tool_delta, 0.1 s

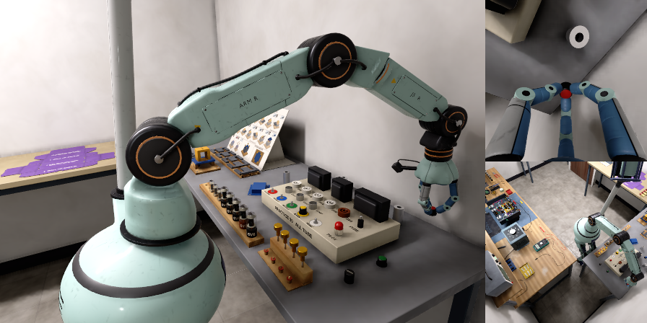R 499 411 709, 10 99 5, 85 -11 51, 15, tips 0 -16 146, 13 8 145, -14 8 146. Base. Camera 493, -2 33 94, 100 5 0

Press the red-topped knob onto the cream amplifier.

R529486461500501492486t500515493i482490489m518489489 B500500500
